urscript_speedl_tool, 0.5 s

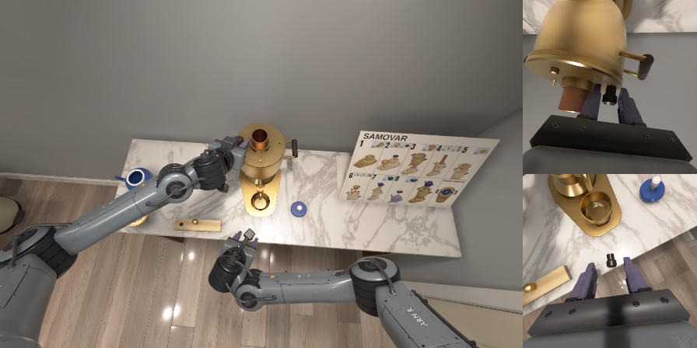R -49 839 90, 20 85 49, 92 0 -38, 49. L -68 664 360, 26 64 72, -94 0 34, 32. Base. Head 5 69. Camera 917, 0 93 36, 100 0 0

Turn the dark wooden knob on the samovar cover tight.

speedl(in_tool([0.000, 0.000, 0.000, 0.00, 0.00, 0.00]), a=5) # right
rq_move(123) # right
speedl(in_tool([-0.007, 0.000, 0.002, 0.00, 0.74, 0.00]), a=5) # left
rq_move(167) # left
set_base([0.000, 0.000, 0.000])
set_head([0.00, 0.00])
